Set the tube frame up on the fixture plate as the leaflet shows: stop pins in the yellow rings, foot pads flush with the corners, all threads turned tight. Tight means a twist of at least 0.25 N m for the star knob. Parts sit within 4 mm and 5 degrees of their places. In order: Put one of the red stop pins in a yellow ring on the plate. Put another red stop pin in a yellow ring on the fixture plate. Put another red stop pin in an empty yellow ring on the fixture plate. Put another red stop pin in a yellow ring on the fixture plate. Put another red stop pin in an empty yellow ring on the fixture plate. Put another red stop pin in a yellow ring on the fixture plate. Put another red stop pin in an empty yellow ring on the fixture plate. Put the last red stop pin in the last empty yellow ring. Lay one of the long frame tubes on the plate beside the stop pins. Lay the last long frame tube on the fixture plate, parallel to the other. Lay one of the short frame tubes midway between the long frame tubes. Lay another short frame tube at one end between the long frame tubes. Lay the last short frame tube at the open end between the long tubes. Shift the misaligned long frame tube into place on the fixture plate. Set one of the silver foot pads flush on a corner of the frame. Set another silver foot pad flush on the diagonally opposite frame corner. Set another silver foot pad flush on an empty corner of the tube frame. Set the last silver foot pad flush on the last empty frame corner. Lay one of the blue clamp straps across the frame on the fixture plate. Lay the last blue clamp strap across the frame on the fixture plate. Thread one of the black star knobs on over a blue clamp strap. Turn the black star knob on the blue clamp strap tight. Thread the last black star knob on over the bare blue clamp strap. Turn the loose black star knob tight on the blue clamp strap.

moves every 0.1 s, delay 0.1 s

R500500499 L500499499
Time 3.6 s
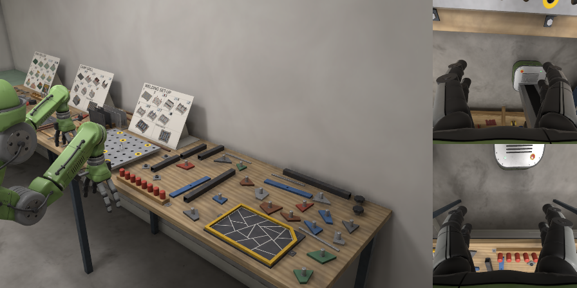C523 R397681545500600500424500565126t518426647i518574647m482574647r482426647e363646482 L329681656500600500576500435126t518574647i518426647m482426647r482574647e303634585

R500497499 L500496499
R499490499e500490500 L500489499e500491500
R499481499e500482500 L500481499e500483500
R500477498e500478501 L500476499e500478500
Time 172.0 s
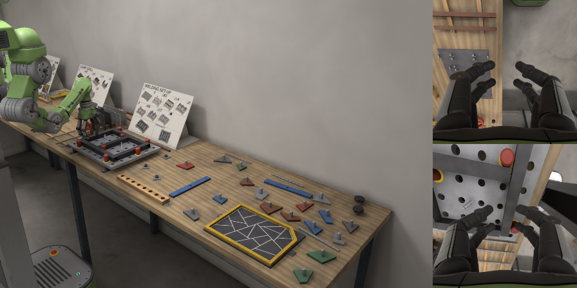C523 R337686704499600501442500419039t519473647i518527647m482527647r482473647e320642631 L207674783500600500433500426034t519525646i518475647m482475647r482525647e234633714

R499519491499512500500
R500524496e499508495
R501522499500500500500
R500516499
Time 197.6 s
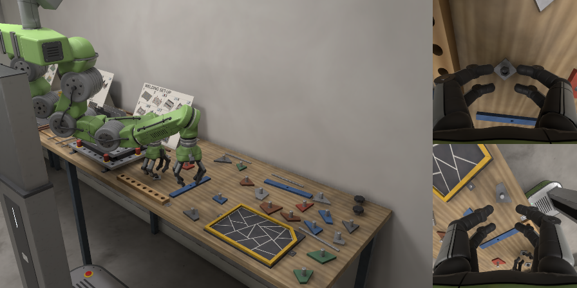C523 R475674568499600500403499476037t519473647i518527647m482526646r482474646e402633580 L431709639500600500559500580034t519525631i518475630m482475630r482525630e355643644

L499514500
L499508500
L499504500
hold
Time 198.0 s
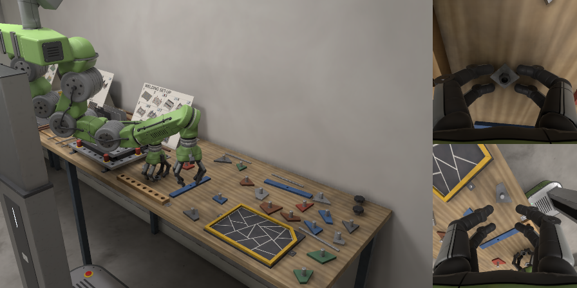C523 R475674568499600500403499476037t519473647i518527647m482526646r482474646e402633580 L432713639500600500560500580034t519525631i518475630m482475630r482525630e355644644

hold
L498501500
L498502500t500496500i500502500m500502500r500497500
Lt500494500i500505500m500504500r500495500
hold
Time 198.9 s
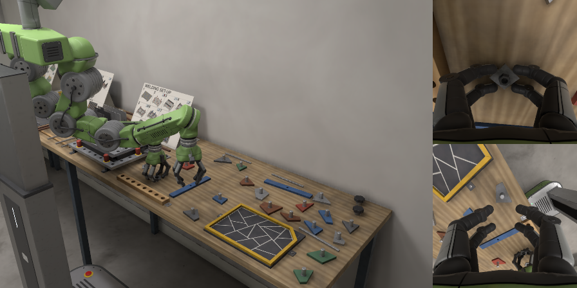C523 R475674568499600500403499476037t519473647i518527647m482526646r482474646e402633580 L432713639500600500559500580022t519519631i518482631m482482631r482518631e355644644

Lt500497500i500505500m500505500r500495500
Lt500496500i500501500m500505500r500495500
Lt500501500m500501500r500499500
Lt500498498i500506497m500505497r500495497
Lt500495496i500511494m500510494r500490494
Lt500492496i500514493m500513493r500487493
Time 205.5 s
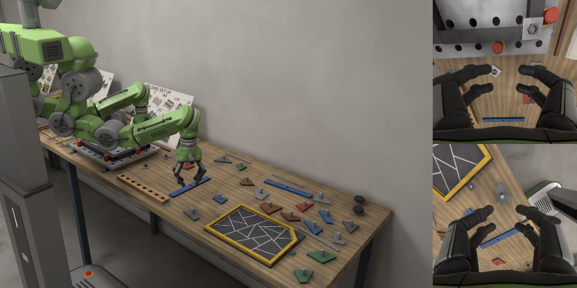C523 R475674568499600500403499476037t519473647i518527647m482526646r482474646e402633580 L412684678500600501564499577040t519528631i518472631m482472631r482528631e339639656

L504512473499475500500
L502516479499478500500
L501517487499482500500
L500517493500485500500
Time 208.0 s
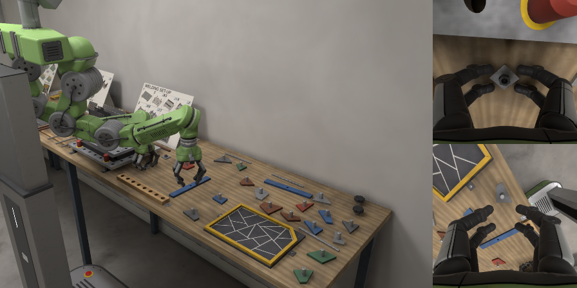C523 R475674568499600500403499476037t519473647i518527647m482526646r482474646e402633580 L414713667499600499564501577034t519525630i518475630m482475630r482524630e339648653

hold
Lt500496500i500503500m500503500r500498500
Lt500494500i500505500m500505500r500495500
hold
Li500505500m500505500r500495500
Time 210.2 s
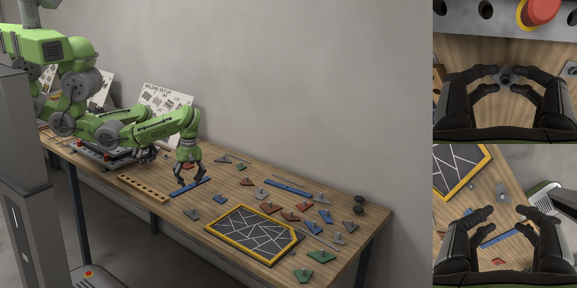C523 R475674568499600500403499476037t519473647i518527647m482526646r482474646e402632580 L414700667501600499561500579018t518518631i518484631m482484631r482517631e337645653

L466465502500476500500
L455477502500475501500
L450489503500476501500
L449496503500477501500
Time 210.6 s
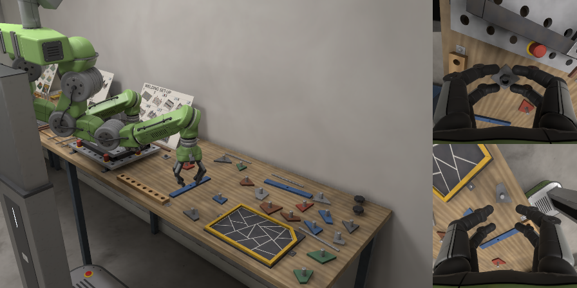C523 R475674568499600500403499476037t519473647i518527647m482526646r482474646e402632580 L399687667501600500531500595018t518518631i518484631m482484631r482517631e322641651

L454501502500480501500
L460504502500482501500
L468508502500485501500
L476511501499488501500
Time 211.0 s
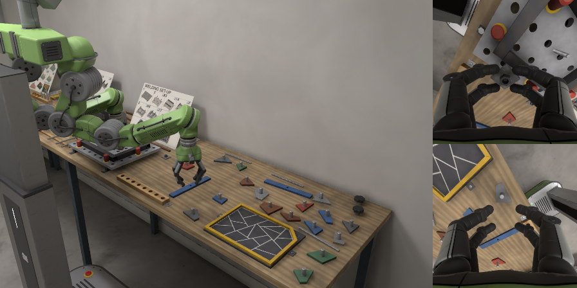C523 R475674568499600500403499476037t519473647i518527647m482526646r482474646e402632580 L381688668501600500503500600018t518518631i518484631m482484631r482517631e306641647

L487513500499493501500
L494513500
L499508500
L499504500
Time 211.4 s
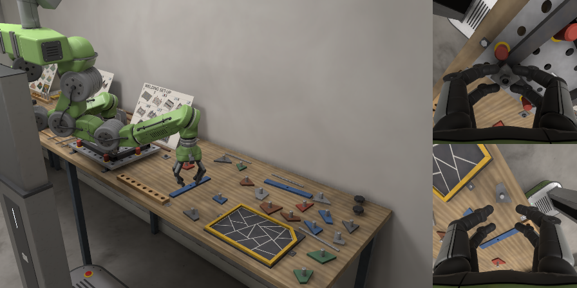C523 R475674568499600500403499476037t519473647i518527647m482526646r482474646e402633580 L376694668500600499495501600018t518518631i518484631m482484631r482517631e303642647

L499501500
hold
hold
L499500500501498500500
L499501501501496500500
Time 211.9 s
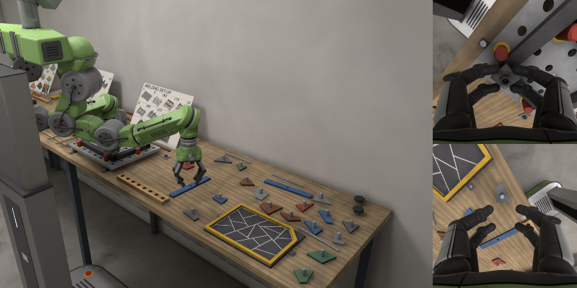C523 R475674568499600500403499476037t519473647i518527647m482526646r482474646e402633580 L376694668500600500494500600018t518518631i518484631m482484631r482517631e303642647

L499504501
L499506500
L499507500
L499507500
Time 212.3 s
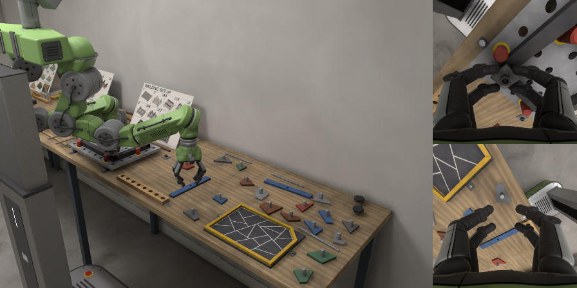C523 R475674568499600500403499476037t519473647i518527647m482526646r482474646e402633580 L376696669500600500491500600018t518518631i518484631m482484631r482517631e303643646

L499504500
hold
Lt501491494i499513493m499512494r499487493
hold
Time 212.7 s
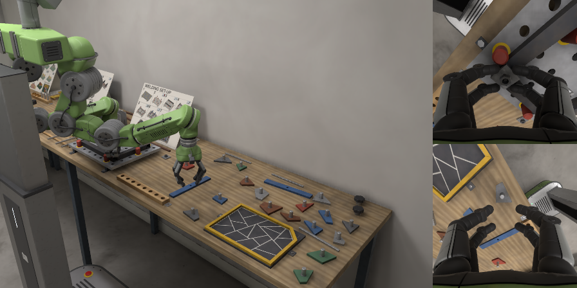C523 R475674568499600500403499476037t519473647i518527647m482526646r482474646e402633580 L376698669500600500491500600018t518518631i518484631m482484631r482517631e303644646

Lt500493496i499510495m499509495r499490495
Lt499499500i500504499m500503499r500496499
Lt499502501i500499500m500499500r500501500
Lt499502501m500498500
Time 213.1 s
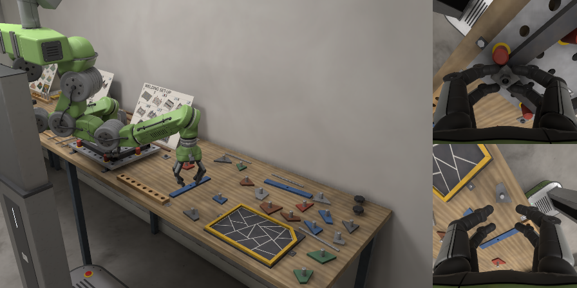C523 R475674568499600500403499476037t519473647i518527647m482526646r482474646e402633580 L376698669500600500491500600019t518518631i518484631m482484631r482517631e303644646

Lt500503500i500497500m500497500r500502500
Lt500503500i500497500m500497500r500503500
L499499500t500506500i500493500m500493500r500506500
Lt500504500i500494500r500506500
Lm500495500
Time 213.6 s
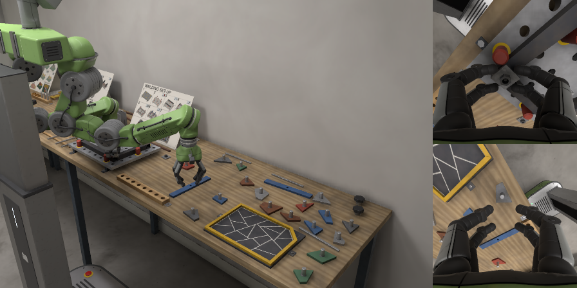C523 R475674568499600500403499476037t519473647i518527647m482526646r482474646e402633580 L376698669500600500491500600029t518523631i518479631m482479631r482521631e303644646

hold
L499499500
L499492500
L500483500t500501500i500498500m500498500r500502500
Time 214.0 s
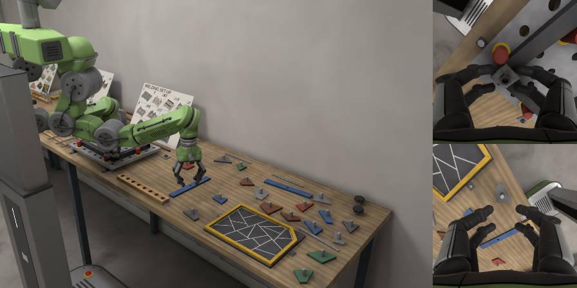C523 R475674568499600500403499476037t519473647i518527647m482526646r482474646e402633580 L376696669500600500491500600033t518525631i518476631m482476631r482524631e303643647

L509474504500502500500t500503500i500496500m500496500r500504500
L520469509500504500500
L534475514500505500500
L544485518500506500500
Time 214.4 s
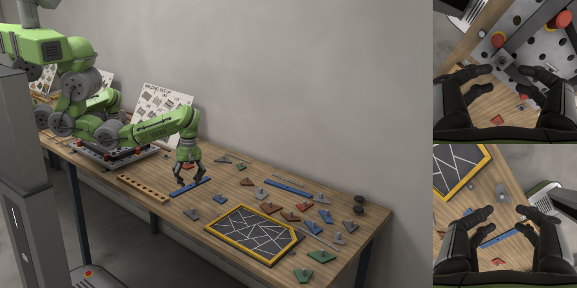C523 R474674568500600500403500476037t519473647i518527647m482526646r482474646e402633580 L385686672500600500496500600039t518527631i518472631m482472631r482528631e313639650

L550493521500506500500
L551497521500506499500
L550498520500507499500
L549499520501507499500
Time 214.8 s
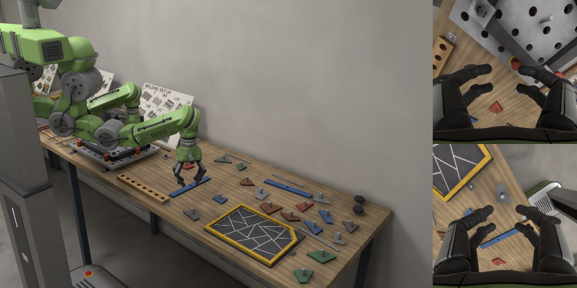C523 R475674568499600500403499476037t519473647i518527647m482526646r482474646e402633580 L407684681499600499506501600040t518528631i518472631m482472631r482528631e335635657

L549502520501506499500
L547505519500506498500
L542509517500506498500
L535513515501505498500
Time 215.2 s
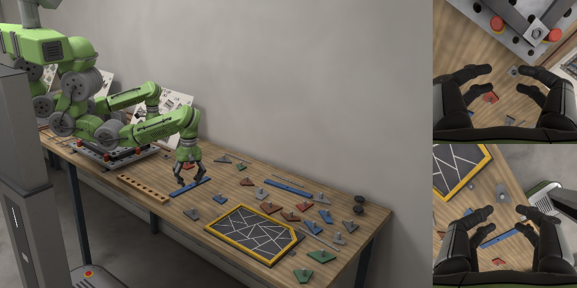C523 R475674568500600500403500476037t519473647i518527647m482526646r482474646e402633580 L427686689499600499515501599040t518528631i518472631m482472631r482528631e355630665

L524518511501504498500
L515521506501504498500
L507520502
L501516500
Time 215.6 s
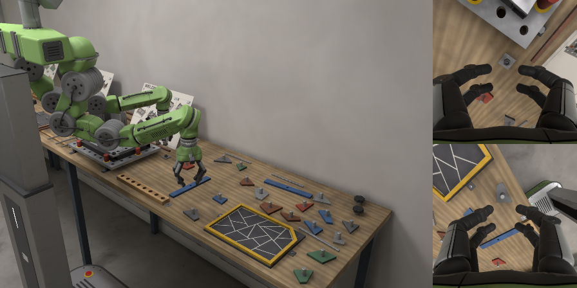C523 R475674568499600500403499476037t519473647i518527647m482526646r482474646e401633580 L435694693499600500520501598040t518528631i518472631m482472631r482528631e362630667

L498511500500501499500
L498505500
L499501500
L499500500
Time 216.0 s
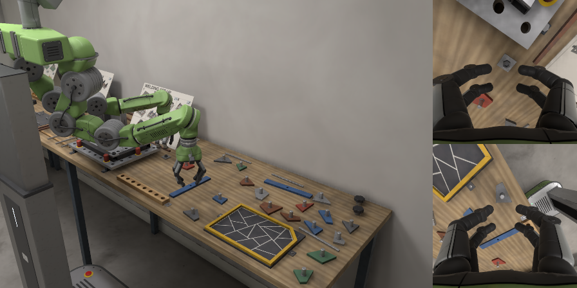C523 R475674568499600500403499476037t519473647i518527647m482526646r482474646e402632580 L435697693500600499521501598040t518528631i518472631m482472631r482528631e362631667

hold
hold
L498508500500496500500t500497500i500503500m500503500r500497500
L498517501501492500500t500496499i500504498m500504498r500496498
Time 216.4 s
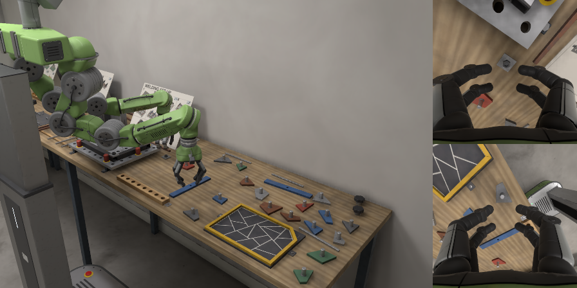C523 R475674568499600500403499476037t519473647i518527647m482526646r482474646e402632580 L435698693500600500518500598039t518527631i518472631m482472631r482528631e362631667

L499523502501489500500t500498500i500503500m500502500r500498500
L499523502500489500500t500499500i500502499m500502499r500498499
L499521501500491500500t500497499i500505498m500505498r500495498
L499517500500494499500t500495498i500508497m500509497r500491497
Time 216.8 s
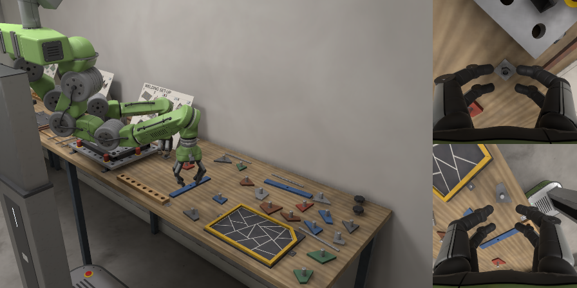C523 R475674568499600500403499476037t519473647i518527647m482526646r482474646e402633580 L435708694499600500504500600032t518524630i518476630m482476630r482524630e364633668

L498514499500497499500t500501501i500499501m500499501r500501501
L498510500t500503501
L498505500
L499502500
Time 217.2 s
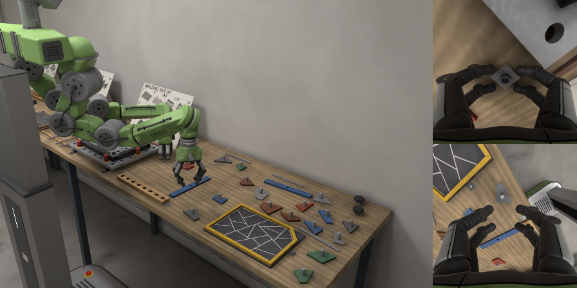C523 R475674568499600500403499476037t519473647i518527647m482526646r482474646e401632580 L435713694500600500501500600032t518525630i518476631m482476630r482524630e364634668

hold
Li500499500
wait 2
Lt500496500i500502500m500503500r500497500
Lt500495500i500505500m500505500r500495500
Lt500495500
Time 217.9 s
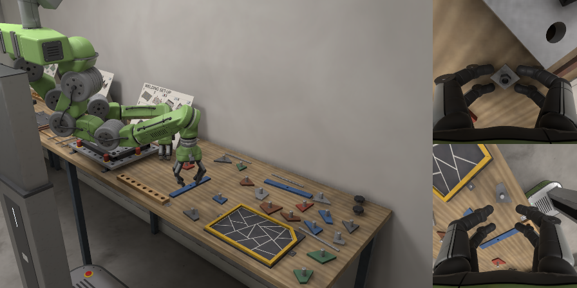C523 R475674568499600500403499476037t519473647i518527647m482526646r482474646e402632580 L435713694500600500501500600031t518523630i518476630m482476630r482524630e364634668

L498500500i500505500m500505500r500495500
Lt500498500i500505500m500505500r500495500
Lt500498500i500505500m500505500r500495500
Lt500497500i500505500m500505500r500495500
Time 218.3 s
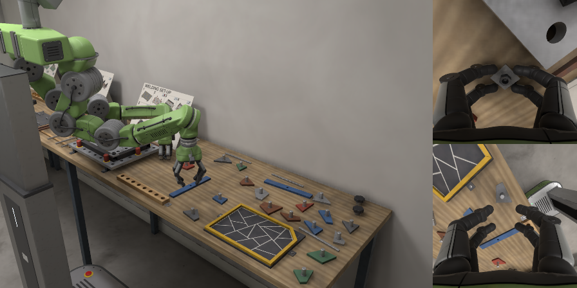C523 R475674568499600500403499476037t519473647i518527647m482526646r482474646e402632580 L435713694500600500501500600021t518519630i518482630m482483630r482518630e364634668

Lt500497500i500499500m500505500r500498500
Lt500500499i500502499m500502499r500498499
Lt500497497i500507496m500507496r500493496
Lt500494496i500512494m500511494r500488494
Lt500492496i500513494m500512493r500487493
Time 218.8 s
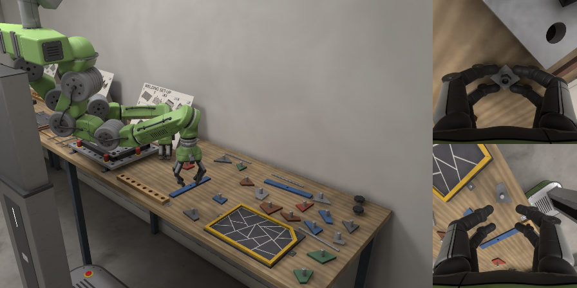C523 R475674568499600500403499476037t519473647i518527647m482526646r482474646e402633580 L435713694500600500501500600019t518518630i518483630m482484630r482517630e364634668

hold
L498498500
L498496500
L499493500
L499487500
L499472500
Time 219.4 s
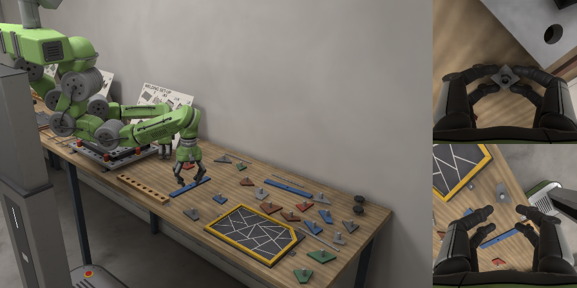C523 R475674568499600500403499476037t519473647i518527647m482526646r482474646e402632580 L435712694500600500501500600019t518518630i518483630m482484630r482517630e363634668

L497459501e497493499
L489455507500499500500e492495501
L478458514
L467468522
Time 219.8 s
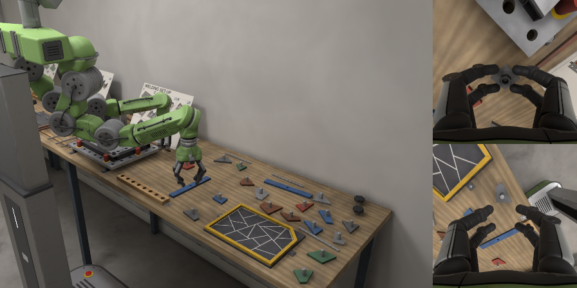C523 R475674568499600500403499476037t519473647i518527647m482526646r482474646e401632580 L433695696501600500500500600019t518518630i518483631m482484630r482517630e358632668

L459479528500499501500
L456489531
L455495532
L455499532499499501500
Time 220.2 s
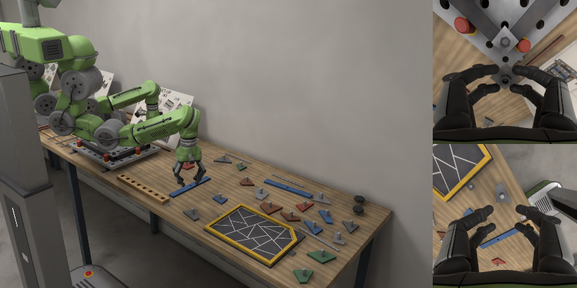C523 R475674568499600500403499476037t519473647i518527647m482526646r482474646e402632580 L416687707501600500499500600019t518518630i518483631m482484630r482517630e346635671

L455499532
L454499532500499500500
L454500531
L455500531500499501500
